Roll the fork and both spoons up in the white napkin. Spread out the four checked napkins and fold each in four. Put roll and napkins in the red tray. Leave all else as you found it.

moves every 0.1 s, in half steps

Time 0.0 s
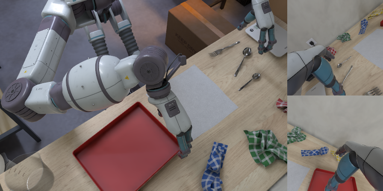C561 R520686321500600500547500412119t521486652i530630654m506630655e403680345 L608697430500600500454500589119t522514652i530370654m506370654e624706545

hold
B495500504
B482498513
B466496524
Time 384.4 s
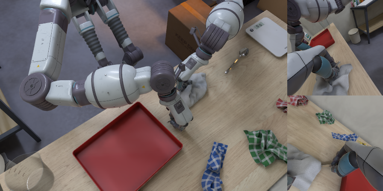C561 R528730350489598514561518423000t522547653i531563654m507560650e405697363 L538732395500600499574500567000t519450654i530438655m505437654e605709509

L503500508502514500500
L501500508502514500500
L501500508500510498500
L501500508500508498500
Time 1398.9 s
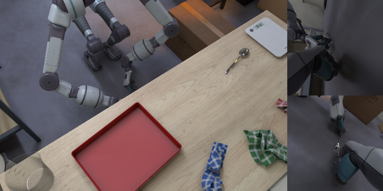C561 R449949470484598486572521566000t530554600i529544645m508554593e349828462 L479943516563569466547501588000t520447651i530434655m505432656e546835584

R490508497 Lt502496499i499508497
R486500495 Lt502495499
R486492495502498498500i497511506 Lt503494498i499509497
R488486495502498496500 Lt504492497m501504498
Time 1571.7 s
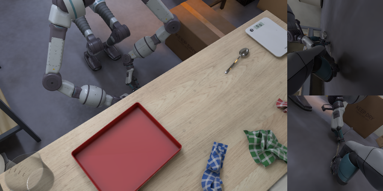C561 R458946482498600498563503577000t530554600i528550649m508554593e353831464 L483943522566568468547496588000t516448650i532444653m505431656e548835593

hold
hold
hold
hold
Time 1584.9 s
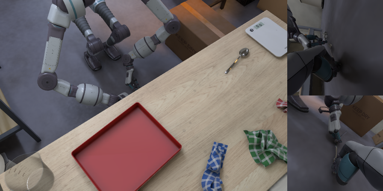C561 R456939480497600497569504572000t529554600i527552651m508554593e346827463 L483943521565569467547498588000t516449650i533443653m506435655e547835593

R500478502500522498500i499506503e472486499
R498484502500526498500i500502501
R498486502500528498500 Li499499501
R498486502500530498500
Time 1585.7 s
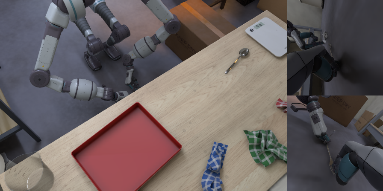C561 R455933481497600498592503540000t530554600i526560654m508554593e334826469 L483943521565569467547498588000t517449650i531438655m506435655e547835593

R498492504498536498500 Li499501499
R498492502498536498500
R500492502498538498500
R498494502498538498500
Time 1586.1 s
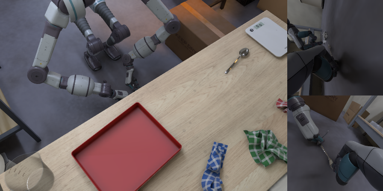C561 R455931481498600499599502515000t530554600i526560654m508554593e327831479 L483943521565569467547498588000t517449650i531438654m506435655e547835593

R500494502498536498500 Li500503500
R500494500498536500500 Li500504499m500504498
R500496502498536500500 Lm500502498
R498498502498534500500e489530571 Li499500500
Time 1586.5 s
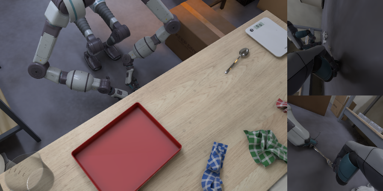C561 R455930482499600500599501488000t530554600i526560654m508554593e323838494 L483943521565569467547498588000t516449651i531439654m506435655e547835593

R498496502498532500500 Li500499500
R498496500498530500500 Lm500502499
R500498504498528500500
R500500502498526500500 Li500501500
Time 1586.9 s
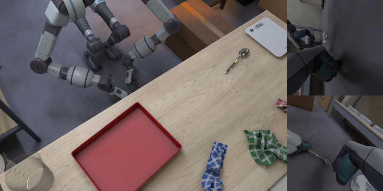C561 R455929482500600500593501463000t530554600i526560654m508554593e322843508 L483943521565569467547498588000t516449650i531438654m506435655e547835593

R500500502498524500500
R500500500498520500500
R500500502500518500500
R500500502500512500500
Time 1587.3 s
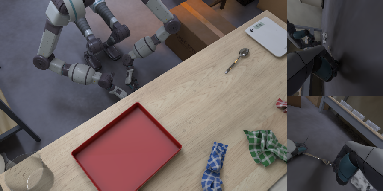C561 R455929482500600500586500449000t530554600i526560654m508554593e323847519 L483943521565569467547498588000t516449650i531438655m506435655e547835593

R502500502498506500500
hold
Li500505498m500504499
Li500501499m500502499
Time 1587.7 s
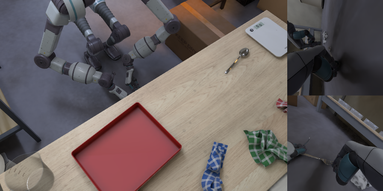C561 R455928482500600499585500447000t530554600i526560654m508554593e324848521 L483943521565569467547498588000t516449651i531439654m506435655e547835593

Li500504499m500503499
Rt500501502i499504501
Rt499499518i498521504m500501513
Rt496480545i498542505m498515539 Li499499500m500502499
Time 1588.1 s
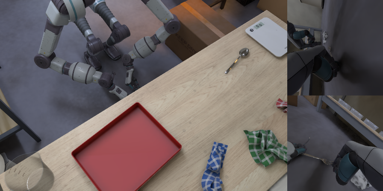C561 R455929482500600499585500447000t529555605i525565655m508554597e324848522 L483943521565569467547498588000t516449651i531440654m506436655e547835593

Rt492446550i503559500m498551556
Rt494439532i504545498m498565545
Rt497455508i505529495m500551519 Li500503499m501503499
Rt499479497i503513496m500527501
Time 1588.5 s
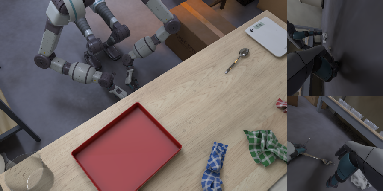C561 R455929482500600499585500447104t522495654i528623656m506616656e324848522 L483943521565569467547498588000t516449651i531439654m505435655e547835593

Rt499492498m500514499
Rm500509500 Li499500500m500501498
Li499499500
Li500499500m500501499
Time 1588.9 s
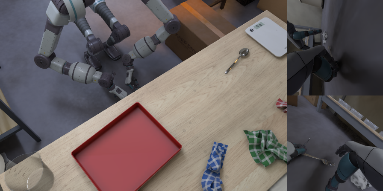C561 R455929482500600499585500447119t521487652i530629653m506630655e324848522 L483943521565569467547498588000t516449651i530439654m506435655e547835593

hold
Lt501498500i500502500
Li500504499m500504499
hold
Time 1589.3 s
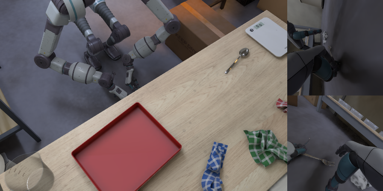C561 R455929482500600499585500447119t521487652i530629653m506630655e324848522 L483943521565569467547498588000t516449651i531439654m506435655e547835593

Li499500500m500502499
Li499499500
hold
hold
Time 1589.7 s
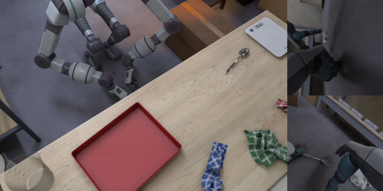C561 R455929482500600499585500447119t521487652i530629653m506630655e324848522 L483943521565569467547498588000t516449651i530439654m506435655e547835593

Li500504499m500503499
hold
hold
Li500499500m501502499
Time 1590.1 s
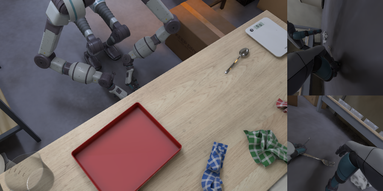C561 R455929482500600499585500447119t521487652i530629653m506630655e324848522 L483943521565569467547498588000t516449651i530440654m505436655e547835593

Li500499500
hold
Li500503499m500503499
hold
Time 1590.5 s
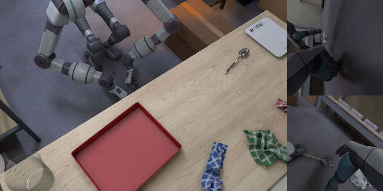C561 R455929482500600499585500447119t521487652i530629653m506630655e324848522 L483943521565569467547498588000t516449651i530439654m506435655e547835593

hold
Li500503499
Li500501499m500502498
Li500503499m500503498
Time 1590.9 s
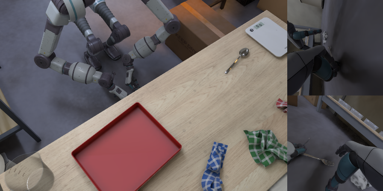C561 R455929482500600499585500447119t521487652i530629653m506630655e324848522 L483943521565569467547498588000t516449651i531440654m506436655e547835593

Lt501498499i500499500m500501499
Li499503499m500503499
Li499502499m500502499
Li500503499m500503499
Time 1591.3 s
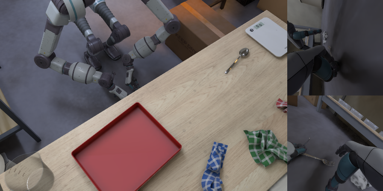C561 R455929482500600499585500447119t521487652i530629653m506630655e324848522 L483943521565569467547498588000t516449651i531440654m505436655e547835593

hold
Li500501500
hold
Li499499500m501501499
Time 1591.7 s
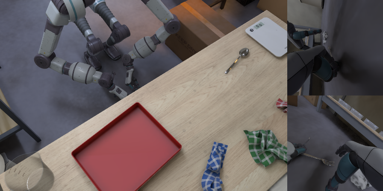C561 R455929482500600499585500447119t521487652i530629653m506630655e324848522 L483943521565569467547498588000t516450651i531440654m505436655e547835593

hold
hold
hold
hold
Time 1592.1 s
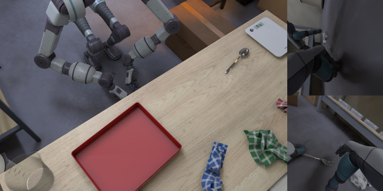C561 R455929482500600499585500447119t521487652i530629653m506630655e324848522 L483943521565569467547498588000t516450651i530441654m506436655e547835593

hold
Li501497501
hold
Lt501498499
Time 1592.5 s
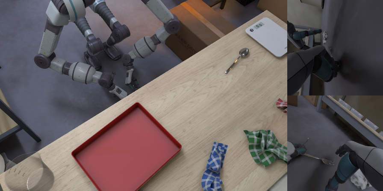C561 R455929482500600499585500447119t521487652i530629653m506630655e324848522 L483943521565569467547498588000t516450651i531441654m506436655e547835593

hold
Rt500504501i500499501
R502500500500498500500t500507501i500491501m500496499 L500490500e505496494
R508500501500494500500t500510501i500487501m500493500 L500476500e511490495
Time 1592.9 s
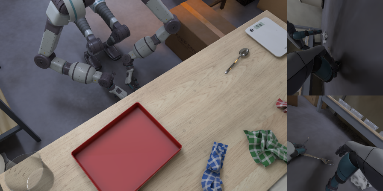C561 R455929482500600499585500447117t521491653i530627654m506629655e324848521 L483943521565569467547498588000t516450651i531441654m506436655e548834593

R514500503502494500500t500510500i500487500m500490500 L498464500e516486502
R514500501502494500500t500510500i500490500m500490500 L498458504i500499500m500503499e516486505
R510500501t500510500i500490500m500489500 L495456506i500501499e516486505
R502500500500498500500t500511500i500490500m500489500 L495458506e513488507
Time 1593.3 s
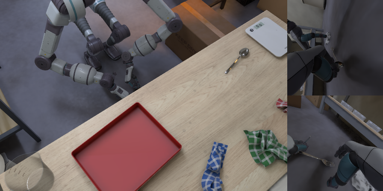C561 R458928483500600500587500451089t521504653i530610655m506616654e325848518 L482934521565569467547498588000t516451651i531443653m506436655e551831593

Rt500511500i500495500m500489500 L491458505m500502499e511490507
Rt500504500i500495500m500490500 L489460507t501497499i501498501e510492505
R500500500t500503500i500495500m500495500 L487462509e508494505
Rt500503500i500496500m500495500 L487464513e505496507
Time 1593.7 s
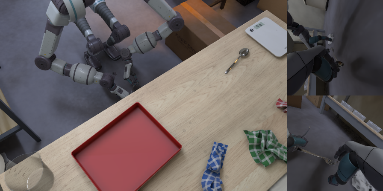C561 R458929483500600500587500451070t521512653i530602654m506604654e325848518 L480926523565569467547498588000t516451650i531442653m506436655e553829595

Rm500499500 L485462515e505496509
Rt501512499i500493499m500496499 L482460516e503496508
Rt501520498i500487499m500493499 L482464516e501498508
Rt501517498 L489478511
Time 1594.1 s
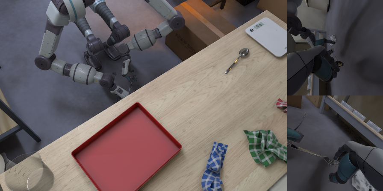C561 R458928483500600500587500451051t522525652i530594654m506599654e325848518 L477918526565569467547497588000t516450650i531442654m506436655e554828596

Rt500491501i500506501m500502501
Ri500511501 L500498500
Rt499486501m500504501
hold
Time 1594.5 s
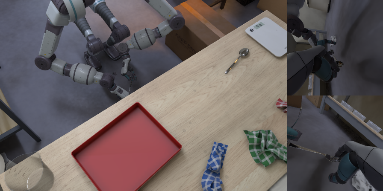C561 R458929483500600500587500451062t522517653i530599655m506600655e325848518 L476917527565569467547497588000t516450650i531442654m506436655e554829596

hold
hold
hold
hold
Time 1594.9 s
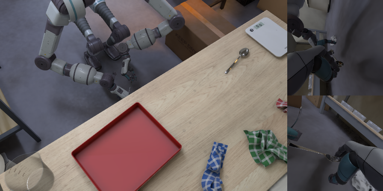C561 R458928483500600500587500451064t521516653i530600655m506600655e325848518 L476917527565569467547497588000t516450650i531442654m506436655e554829597

L500498500
Lt501497500i499500500
hold
Li500501500
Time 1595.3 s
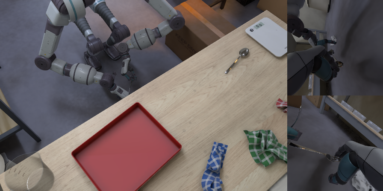C561 R458928483500600500587500451064t521516653i530600655m506600655e325848518 L476917527565569467547497588000t516450651i531441654m506436655e554828597

hold
hold
hold
hold
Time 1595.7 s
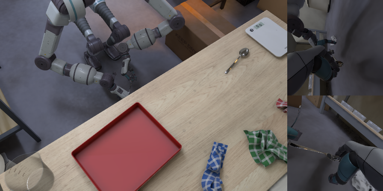C561 R458928483500600500587500451064t521516653i530600655m506600655e325848518 L476917527565569467547497588000t516450651i531442654m506436655e554828597

hold
hold
hold
hold
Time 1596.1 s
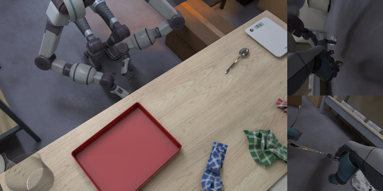C561 R458929483500600500587500451064t521516653i530600655m506600655e325848518 L476917527565569467547497588000t516450651i531442654m506436655e554828597

hold
Li499501500
hold
hold
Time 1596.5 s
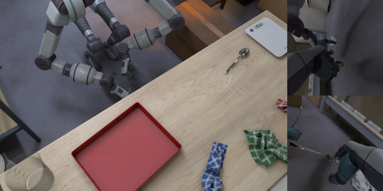C561 R458929483500600500587500451064t521516653i530600655m506600655e325848518 L476917527565569467547497588000t516450651i531442653m506436655e554828597

hold
hold
hold
Lt501498499
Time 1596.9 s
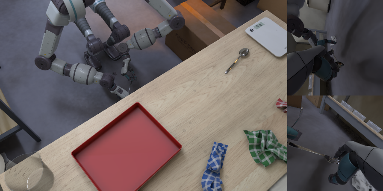C561 R458929483500600500587500451064t521516653i530600655m506600655e325848518 L476917527565569467547497588000t516450651i531442653m506436655e554828597

Li501499500
hold
hold
hold
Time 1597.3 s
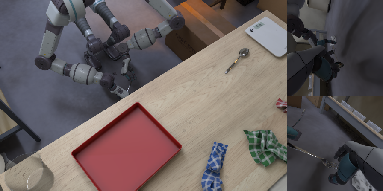C561 R458929483500600500587500451064t521516653i530600655m506600655e325848518 L476917527565569467547497588000t516451651i531444653m506436655e554828597

hold
hold
hold
hold
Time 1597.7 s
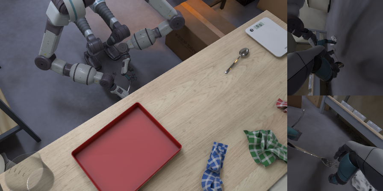C561 R458928483500600500587500451064t521516653i530600655m506600655e325848518 L476917527565569467547497588000t516451651i531444653m506436655e554828597

Lt501498499i501497501
hold
hold
Lt500497499
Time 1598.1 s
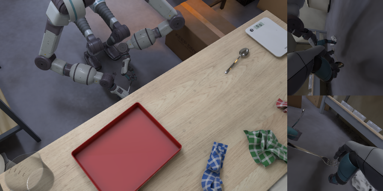C561 R458929483500600500587500451064t521516653i530600655m506600655e325848518 L476917527565569467547497588000t516451651i531444653m506436655e554829597

hold
hold
hold
hold
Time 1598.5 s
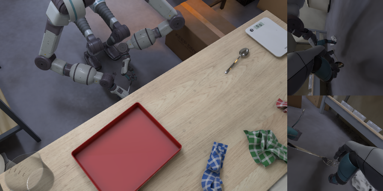C561 R458929483500600500587500451064t521516653i530600655m506600655e325848518 L476917527565569467547497588000t515451650i531444653m506436655e554828597

hold
hold
hold
hold
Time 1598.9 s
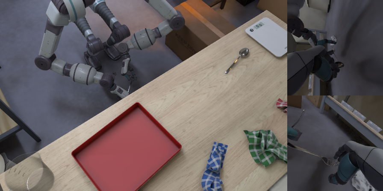C561 R458929483500600500587500451064t521516653i530600655m506600655e325848518 L476917527565569467547497588000t515451650i531444653m506436655e554828597

hold
hold
hold
hold
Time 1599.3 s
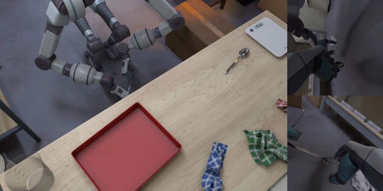C561 R458929483500600500587500451064t521516653i530600655m506600655e325848518 L476917527565569467547497588000t515451650i531444653m506436655e554828597

hold
hold
hold
hold
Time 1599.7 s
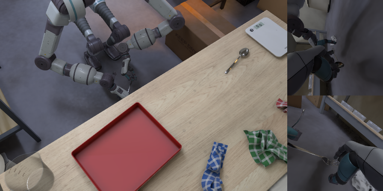C561 R458928483500600500587500451064t521516653i530600655m506600655e325848518 L476917527565569467547497588000t515451650i531444653m506436655e554828597

hold
hold
hold
hold
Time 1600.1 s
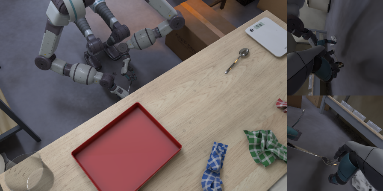C561 R458929483500600500587500451064t521516653i530600655m506600655e325848518 L476917527565569467547497588000t515451650i531444652m506436655e554828597

hold
hold
hold
hold
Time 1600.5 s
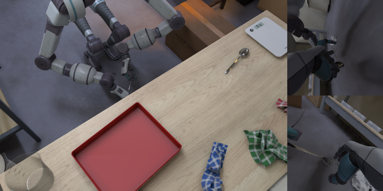C561 R458929483500600500587500451064t521516653i530600655m506600655e325848518 L476917527565569467547497588000t515451650i531444652m506436655e554828597

hold
hold
hold
hold
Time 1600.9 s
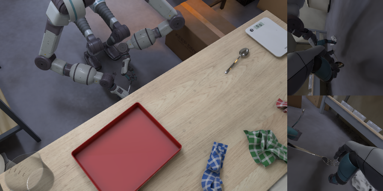C561 R458929483500600500587500451064t521516653i530600655m506600655e325848518 L476917527565569467547497588000t515451650i531444652m506436655e554828597

Lt501497499
hold
hold
hold
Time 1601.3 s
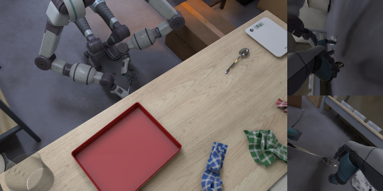C561 R458929483500600500587500451064t521516653i530600655m506600655e325848518 L476917527565569467547497588000t515451650i531444652m506436655e554828597

hold
hold
hold
hold
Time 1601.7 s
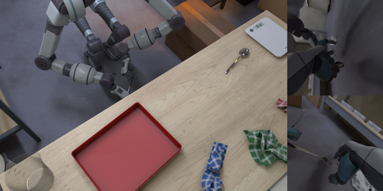C561 R458929483500600500587500451064t521516653i530600655m506600655e325848518 L476917527565569467547497588000t515451650i531444653m506436655e554828597

hold
hold
hold
hold
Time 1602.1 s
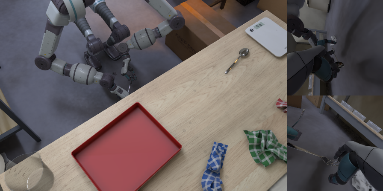C561 R458929483500600500587500451064t521516653i530600655m506600655e325848518 L476917527565569467547497588000t515451650i531444652m506436655e554828597

hold
hold
hold
hold
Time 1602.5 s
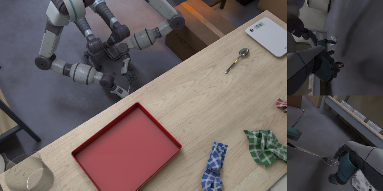C561 R458929483500600500587500451064t521516653i530600655m506600655e325848518 L476917527565569467547497588000t515451650i531444653m506436655e554828597

hold
hold
hold
hold
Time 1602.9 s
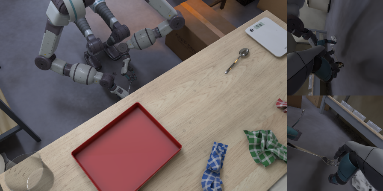C561 R458929483500600500587500451064t521516653i530600655m506600655e325848518 L476917527565569467547497588000t515451650i531444653m506436655e554828597

hold
hold
hold
hold
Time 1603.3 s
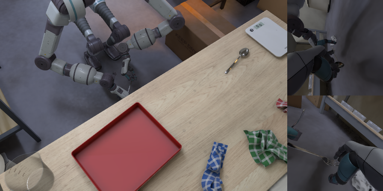C561 R458929483500600500587500451064t521516653i530600655m506600655e325848518 L476917527565569467547497588000t515451650i531444653m506436655e554828597

hold
hold
hold
hold
